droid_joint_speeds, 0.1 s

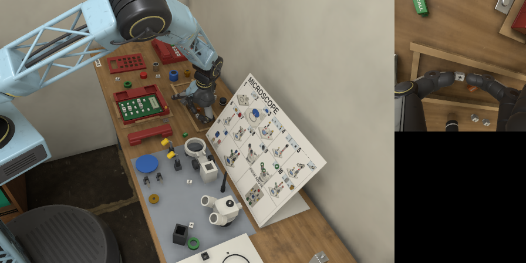R joints 39 57 33 96 -34 39 -74, 743 -152 9, 1 12 -99, 11 99 13, 19, tips 0 -22 158, 30 125 157, 0 20 160, -30 124 157. Torso joints 493. Base. Camera 21 -802 933, 51 46 -72, 70 -71 5

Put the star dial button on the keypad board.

[0.00, 0.00, 0.00, 0.00, 0.00, 0.00, 0.00, 0.92, 0.000, 0.020, 0.000, 0.000, 0.000, 0.000, 0.000, -0.020, 0.000, 0.000, 0.000, 0.000, 0.000, 0.000, 0.000, 0.00]
